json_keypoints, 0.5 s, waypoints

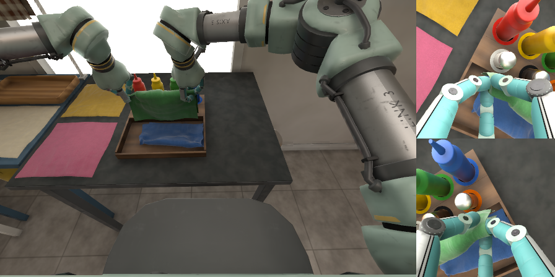R 600 50 159, 38 -8 -92, -80 -53 -29, 8, tips 0 -17 145, -3 -1 144, -14 8 145. L 589 284 158, 37 10 -92, 82 -50 28, 4, tips 0 16 144, 3 2 145, -11 -4 146. Base. Head 0 50. Camera 103 2 512, 64 0 -77, 0 -100 0
{"right": {"points": [554.2, 60.1, 269.9, 611.5, 58.0, 163.5, 588.8, 42.9, 155.4], "thumb": [0.0, -16.7, 145.4], "index": [-2.9, -1.3, 143.6], "middle": [-14.5, 8.4, 144.6]}, "left": {"points": [544.5, 272.3, 268.5, 599.4, 277.8, 161.3, 579.4, 289.9, 154.4], "thumb": [0.0, 15.8, 144.5], "index": [3.0, 1.7, 145.3], "middle": [-10.6, -4.1, 145.7]}, "base": [0.0, 0.0, 0.000], "head": [-0.001, 0.873]}

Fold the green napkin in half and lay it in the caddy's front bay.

{"right": {"points": [538.0, 62.1, 236.1, 591.1, 58.0, 128.1, 575.1, 47.5, 122.5], "thumb": [0.0, -9.7, 142.3], "index": [-8.3, -4.8, 139.8], "middle": [-7.5, 4.1, 141.3]}, "left": {"points": [527.2, 274.1, 233.9, 580.4, 280.7, 126.0, 563.9, 290.6, 120.4], "thumb": [0.0, 12.8, 143.1], "index": [-7.8, 4.4, 139.4], "middle": [0.1, -0.4, 140.4]}, "base": [0.8, 0.0, 0.000], "head": [-0.012, 0.870]}
